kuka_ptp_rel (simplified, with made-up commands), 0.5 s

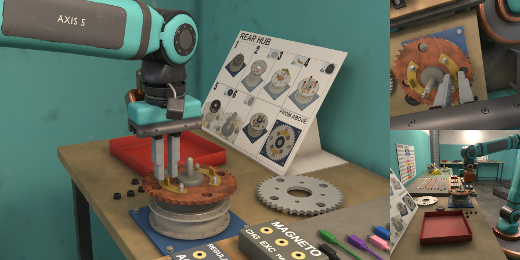R joints -22 -13 115 0 77 -67, 487 172 113, 0 0 -100, -100 1 0, 13. Base. Camera 180 -513 438, 44 84 -32, 89 -47 0

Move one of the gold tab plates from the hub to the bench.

PTP_REL {A1 0.06, A2 0.06, A3 0.36, A4 0.14, A5 -0.39, A6 -0.20}
GRIP(0.3)
